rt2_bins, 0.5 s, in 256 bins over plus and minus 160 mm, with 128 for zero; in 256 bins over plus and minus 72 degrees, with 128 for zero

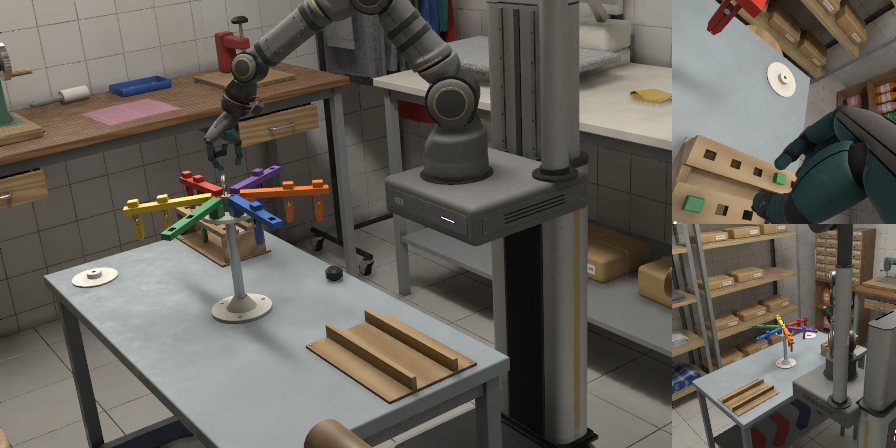R 404 -349 216, -21 -4 -98, 89 -41 -17, 14, tips 13 21 104, 13 59 105, 5 36 62. Base. Camera 1199 1418 775, -48 -81 -35, -84 54 -9

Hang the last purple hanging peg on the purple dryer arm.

0 116 45 83 114 119 161 211 128 128 128 128 128 128 128 128 128 128 128 128
